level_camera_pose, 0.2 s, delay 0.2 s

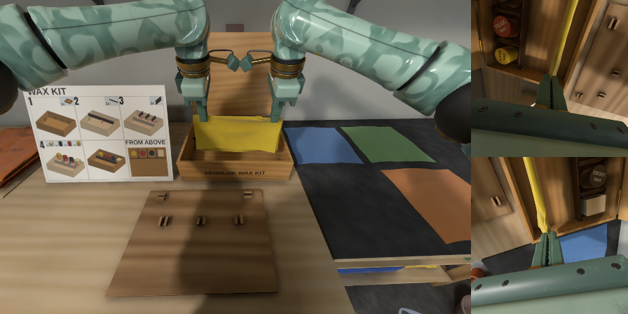R 107 223 412, 1 98 19, -1 -19 98, 2. L -88 222 414, -1 98 19, 1 19 -98, 2. Base. Head 0 42. Camera 438, 0 67 74, 100 0 0
R527556353501598519499481598002 L478556354499598519501519402002 B500500500 E500500

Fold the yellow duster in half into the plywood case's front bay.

R527558363501597526499474597004 L479558364499597526501526403000
